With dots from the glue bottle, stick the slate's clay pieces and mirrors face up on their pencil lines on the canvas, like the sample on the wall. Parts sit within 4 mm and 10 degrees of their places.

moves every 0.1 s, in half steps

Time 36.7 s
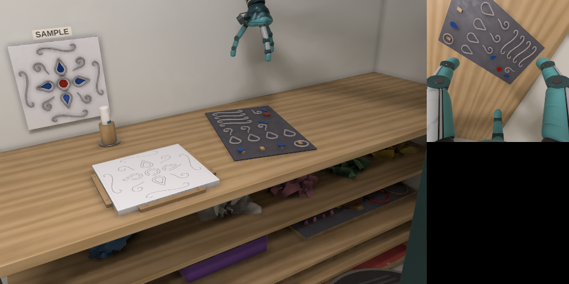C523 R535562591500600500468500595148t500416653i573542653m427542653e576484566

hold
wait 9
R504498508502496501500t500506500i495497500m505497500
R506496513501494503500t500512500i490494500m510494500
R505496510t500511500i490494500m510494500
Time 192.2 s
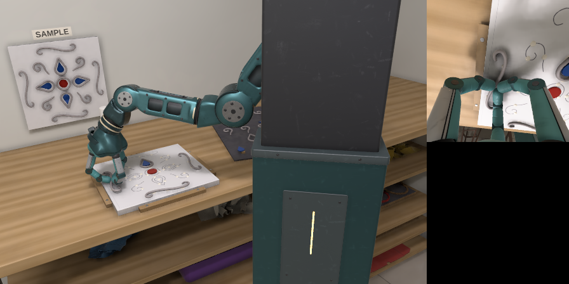C523 R429623482500600500599500517004t500486637i507504636m493504636e511569476

R500510500500500500500
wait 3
Rt500505497i498498498m503498498
Rt500502499i499499499m501499499
Rt500499500i501500500m499500500
Rt500498500i501501500m499501500
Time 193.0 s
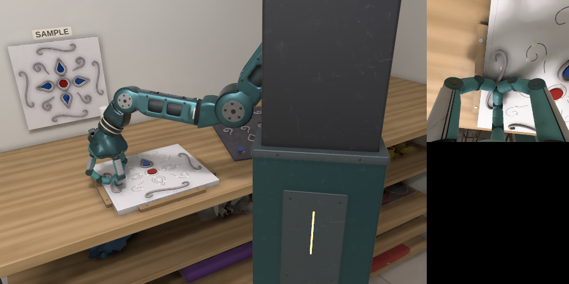C523 R428624482500600500599500516004t500486637i507504636m493504636e511569476

Rt500497500i502501500m498501500
Rt500497501i503501500m497501500
Rt500494501i507504500m493504500
Rt500491501i508505500m492505500
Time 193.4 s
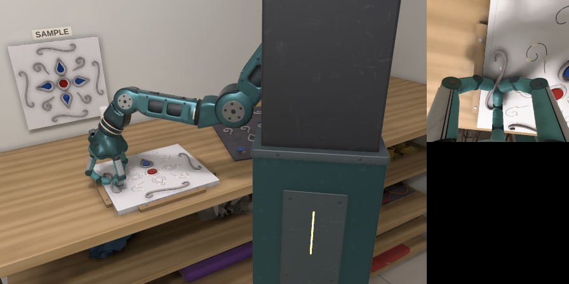C523 R429624482500600500599500517011t500483636i510506636m490506636e511569476

Rm493504501
Rt500494501
hold
hold
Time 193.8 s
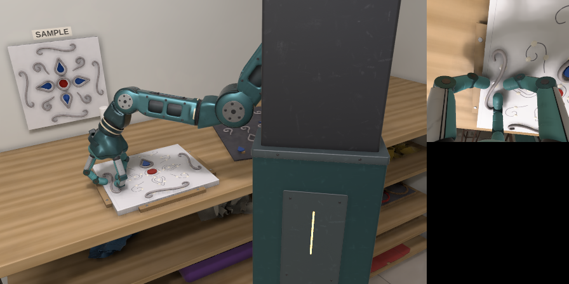C523 R429624482500600500599500517026t500475636i517510636m483510636e511569476

hold
Rt500502500i499500500m501499500
R500500500t500505499i497498498m504498498
R500488500t500506498i496498497
R500478500i496498498
R500482500t500501501i503501502m497502501
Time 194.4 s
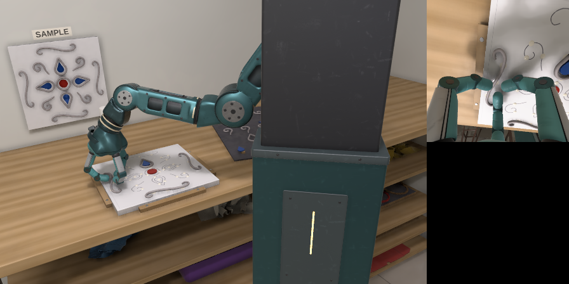C523 R429621482500600500599500517017t500481635i513508634m486508635e511569476

hold
hold
hold
R509498505t500495500i505503500m495503501
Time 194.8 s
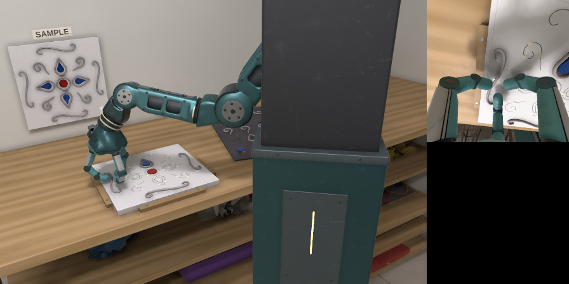C523 R429621482500600500599500517023t500480636i517510636m483510636e511569476

R524496512
R543496522
R560494530t500498500
R581492541500502500500
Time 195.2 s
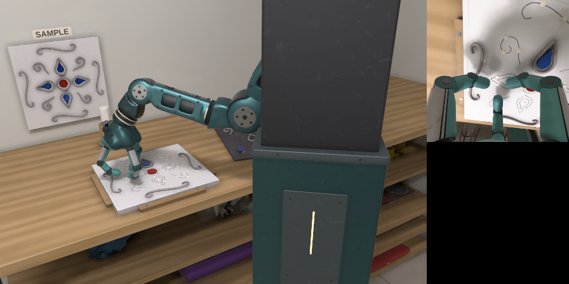C523 R439620487500600500599500516033t500475636i521512636m478512637e519574477

R597492550500504500500
R606496555501506498500
R609498558501508498500
R611498559501510498500
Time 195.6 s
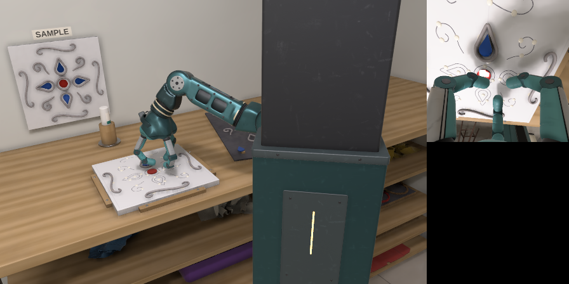C523 R463619499499600500599501511033t500475636i521512636m478513637e536580478

R612500557501512498500
R612500557501514498500
R611500559501516498500
R609502558501520498500
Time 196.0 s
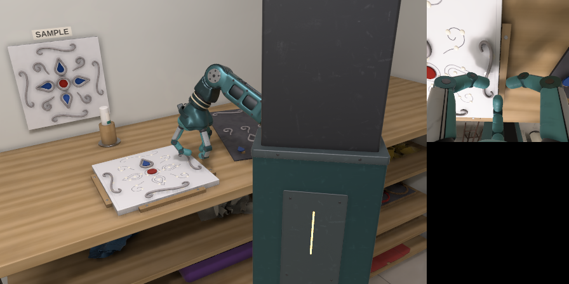C523 R487618512499600500600501500033t500475636i521512636m478513637e552583474

R609502558501524498500
R606500555501526498500
R600500553501528498500
R584504546501526498500
